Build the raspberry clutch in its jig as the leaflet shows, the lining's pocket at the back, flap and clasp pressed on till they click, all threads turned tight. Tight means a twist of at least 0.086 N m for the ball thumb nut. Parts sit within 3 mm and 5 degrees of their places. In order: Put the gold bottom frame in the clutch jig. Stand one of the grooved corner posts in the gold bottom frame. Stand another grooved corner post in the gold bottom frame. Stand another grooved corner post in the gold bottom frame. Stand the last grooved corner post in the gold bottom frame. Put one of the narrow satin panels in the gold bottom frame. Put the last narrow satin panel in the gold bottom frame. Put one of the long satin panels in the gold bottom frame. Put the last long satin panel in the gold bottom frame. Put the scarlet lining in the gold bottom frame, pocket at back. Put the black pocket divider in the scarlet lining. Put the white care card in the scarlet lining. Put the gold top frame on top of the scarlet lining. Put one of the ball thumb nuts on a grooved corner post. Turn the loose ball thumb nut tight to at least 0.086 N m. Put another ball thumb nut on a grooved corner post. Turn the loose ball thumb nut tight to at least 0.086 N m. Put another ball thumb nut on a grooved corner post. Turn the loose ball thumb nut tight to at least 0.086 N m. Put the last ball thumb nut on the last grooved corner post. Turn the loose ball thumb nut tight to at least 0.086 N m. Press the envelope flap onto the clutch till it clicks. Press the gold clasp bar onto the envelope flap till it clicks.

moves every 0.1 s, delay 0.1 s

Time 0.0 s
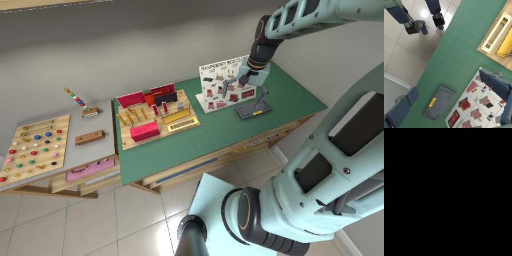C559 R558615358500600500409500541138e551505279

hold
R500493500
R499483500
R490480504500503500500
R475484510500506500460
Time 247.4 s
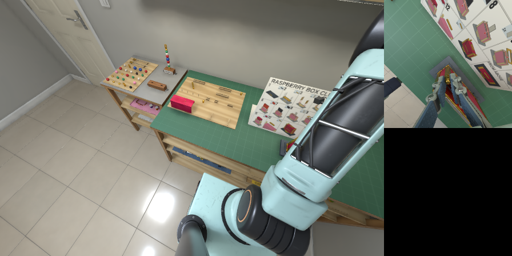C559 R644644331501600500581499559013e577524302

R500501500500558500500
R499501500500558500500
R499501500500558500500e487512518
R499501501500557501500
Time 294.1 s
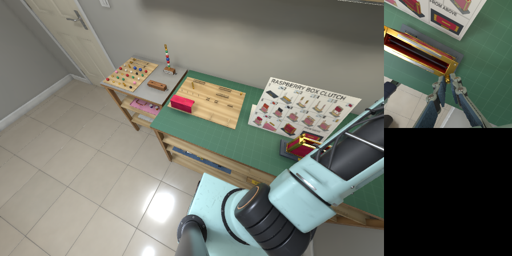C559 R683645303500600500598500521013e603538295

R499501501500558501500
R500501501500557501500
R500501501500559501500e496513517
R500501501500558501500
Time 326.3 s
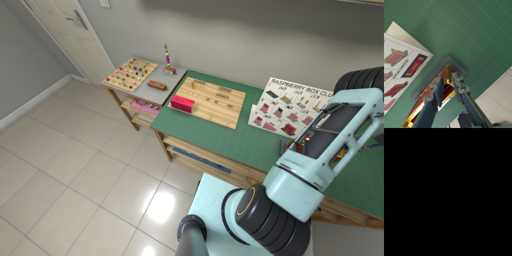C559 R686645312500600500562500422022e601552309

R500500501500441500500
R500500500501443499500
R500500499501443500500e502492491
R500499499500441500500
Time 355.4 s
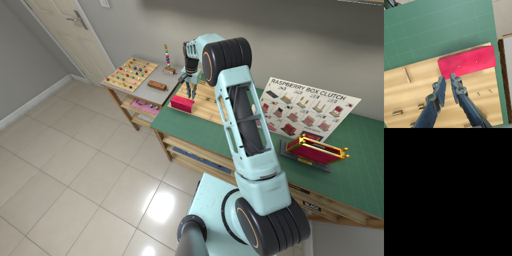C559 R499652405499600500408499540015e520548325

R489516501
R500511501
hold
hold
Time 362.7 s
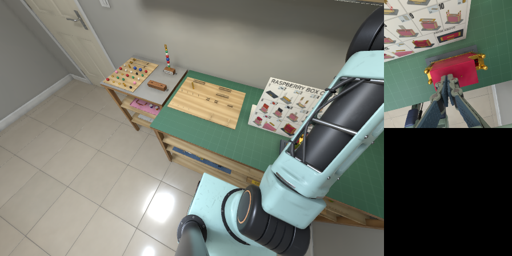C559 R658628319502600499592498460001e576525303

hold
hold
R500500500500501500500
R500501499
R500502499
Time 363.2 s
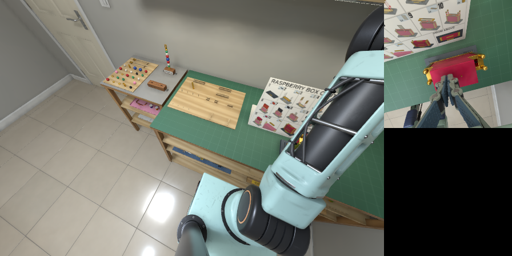C559 R658628319502600499591498460001e576525303

R500502500
R500503500500499500500
R500503500
R500504500
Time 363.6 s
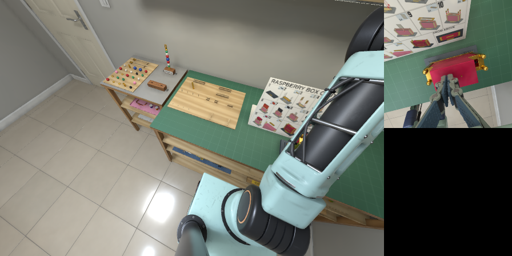C559 R658629319502600499592498460001e577525303

R500504500
R500504500
R500503500
R500503500
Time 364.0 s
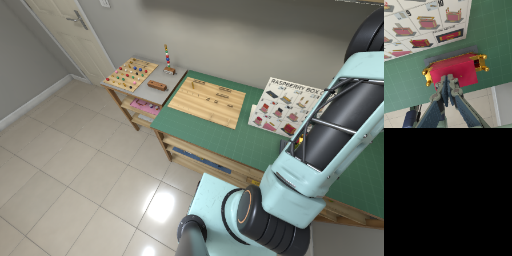C559 R658631319502600499592498460001e577526303

R500503500
R500502500
hold
hold
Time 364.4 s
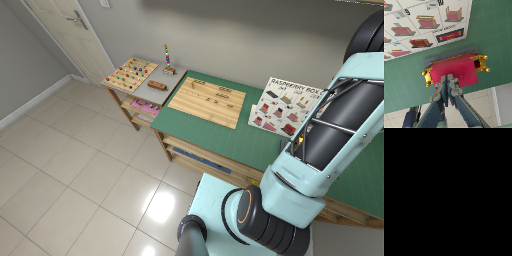C559 R658632319502600499592498460001e577526304

R500508500
R500518500
R501524500
R500525500
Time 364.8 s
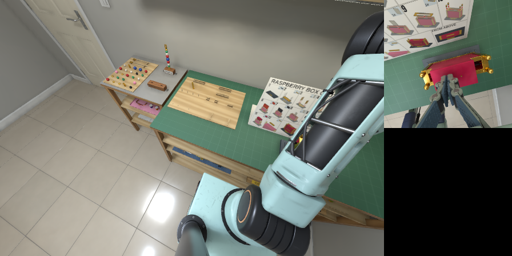C559 R658639319502600499592498460001e579528305

R500521500
R500515500
R500511500
R500509500
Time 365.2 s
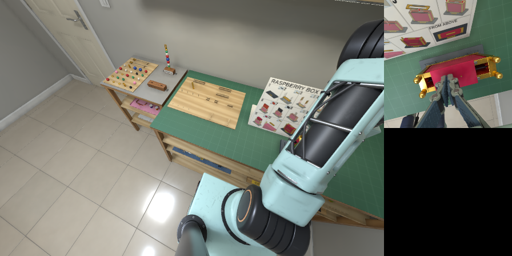C559 R658645319502600499592498460001e581531307

R500511500
R500514500
R500514500
hold
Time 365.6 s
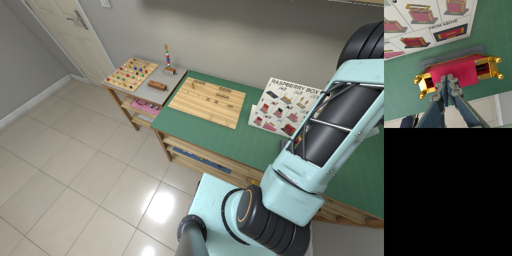C559 R659646320503600500592498460001e582531307

hold
R500506500
R500500500
R500498500
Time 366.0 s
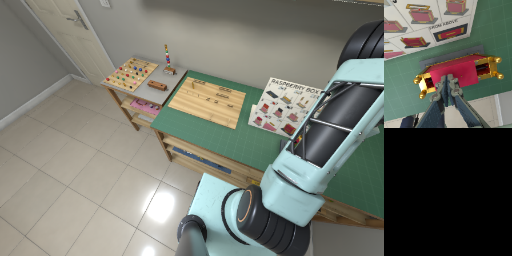C559 R658646319502600500592498460001e581531307

hold
hold
R500498500500500500510
R500498500500500500508
hold
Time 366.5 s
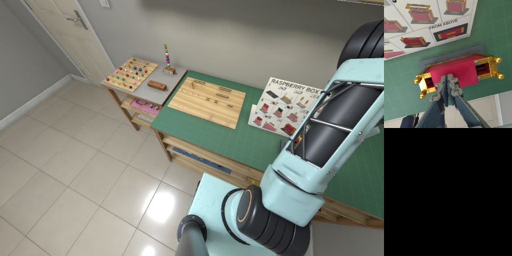C559 R658645319502600500592498460004e581531307

R500500500
R500496500
R500487500
R493480507500498500508
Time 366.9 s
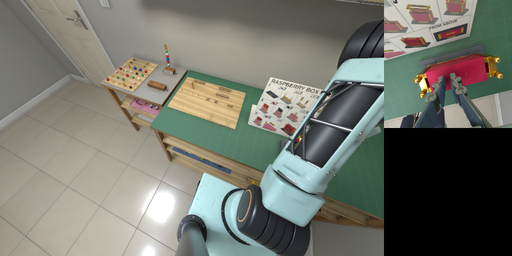C559 R658644319502600499592498460014e581531306

R481479518500495501500
R469486530500492501500
R461496538500490501500
R459503541500489501500
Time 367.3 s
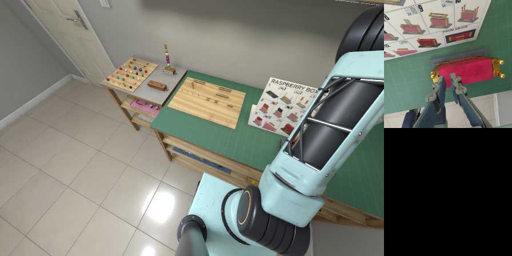C559 R650637327501600500594499467014e574526306

R458505542500489501500
R458504541500489501500
R462503537500490501500
R470506530500492501500
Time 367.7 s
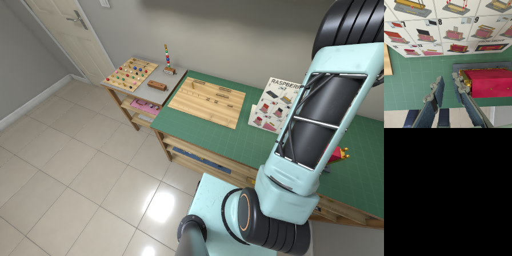C559 R632638344501600500598499483022e563525309

R484510517500496500500
R494509507
hold
R499501500
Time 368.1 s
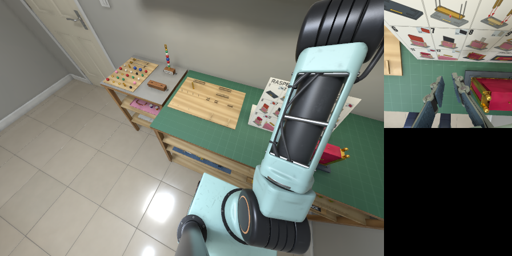C559 R624641353501600500600499490022e559527311

hold
hold
hold
B500503500
B500506500
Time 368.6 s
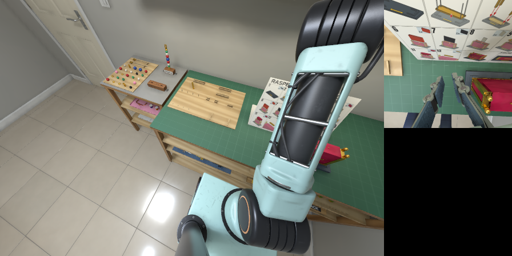C559 R624641353500600500599500490022e559527311

R499500500500499500500 B500509500
R500500500 B500512500
B500515500
B500519500
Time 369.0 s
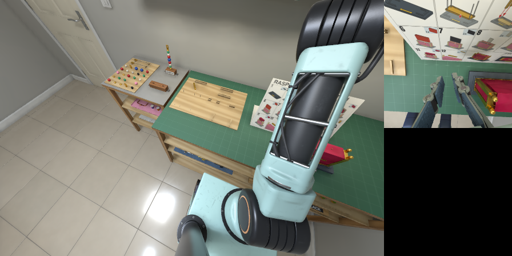C559 R624641353500600500600500491022e560527311

B500521500
B500523500
B500525500
B500528500
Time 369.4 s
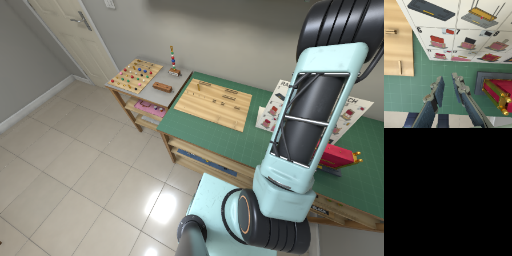C559 R624641353500600500600500491022e559527311

B500531500
B500532501
B500533501
B500535500
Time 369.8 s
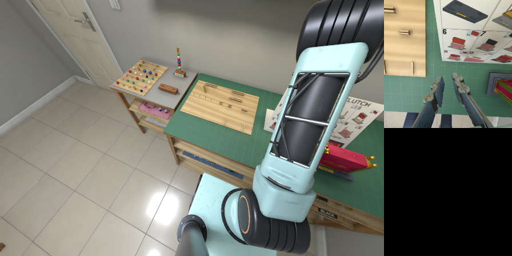C559 R624641353500600500600500491022e561527311

B500537500
B500538500
B500538500
B500540500
